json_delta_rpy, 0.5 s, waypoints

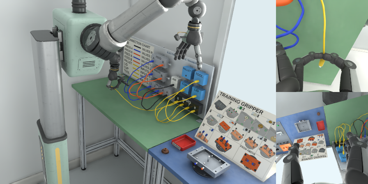R 479 -312 1337, 0 0 -100, 0 100 0, 126, tips 0 -75 145, 23 74 147, 0 74 147, -23 74 147. L 371 285 954, 5 8 -100, -98 -21 -7, 0, tips 0 9 128, 23 -104 128, 0 -3 130, -23 -103 129. Base. Camera -312 -1207 1707, 46 78 -42, 88 -48 6

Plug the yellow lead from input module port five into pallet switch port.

{"right": {"position": {"x": 0.1, "y": 0.1, "z": 0.2}, "index": {"index_x": 0.0, "index_y": -0.1, "index_z": 0.0}, "middle": {"middle_x": 0.0, "middle_y": -0.1, "middle_z": 0.0}}, "left": {"position": {"x": -53.9, "y": -102.3, "z": 20.8}, "rotation": {"roll": 1.9, "pitch": -0.6, "yaw": -29.3}, "thumb": {"thumb_x": 0.0, "thumb_y": -15.0, "thumb_z": -10.6}, "index": {"index_x": 0.0, "index_y": -1.5, "index_z": -1.6}, "middle": {"middle_x": 0.0, "middle_y": 23.2, "middle_z": -19.1}, "ring": {"ring_x": 0.0, "ring_y": -1.2, "ring_z": -1.2}}, "base": {"forward": 0.2, "left": 0.0, "turn_left": 0.0}}
